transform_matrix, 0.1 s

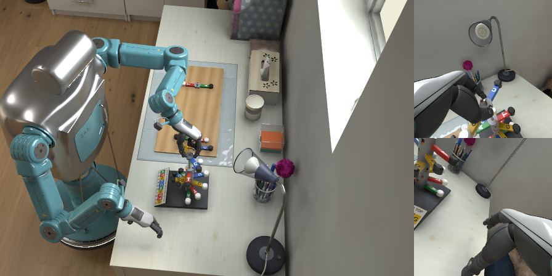R 492 -263 118, 0 0 -100, 100 0 0, 96, tips 15 -12 123, 21 106 124, 4 106 125. L 565 -8 275, 12 -41 -90, -96 -28 0, 13, tips 14 -27 124, 15 -66 125, 6 -45 63. Base. Camera 877 -816 1630, -17 54 -82, 94 34 3
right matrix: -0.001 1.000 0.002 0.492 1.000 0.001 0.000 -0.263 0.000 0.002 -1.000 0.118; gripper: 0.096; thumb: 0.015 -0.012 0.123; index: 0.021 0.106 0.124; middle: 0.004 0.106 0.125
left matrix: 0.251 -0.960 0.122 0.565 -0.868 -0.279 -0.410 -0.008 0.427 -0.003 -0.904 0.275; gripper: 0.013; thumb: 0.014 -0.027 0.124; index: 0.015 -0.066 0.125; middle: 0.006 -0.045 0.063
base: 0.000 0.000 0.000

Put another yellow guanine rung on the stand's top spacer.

left matrix: 0.252 -0.960 0.121 0.565 -0.868 -0.279 -0.410 -0.009 0.427 -0.002 -0.904 0.237; gripper: 0.000; thumb: 0.015 -0.046 0.119; index: 0.018 -0.047 0.119
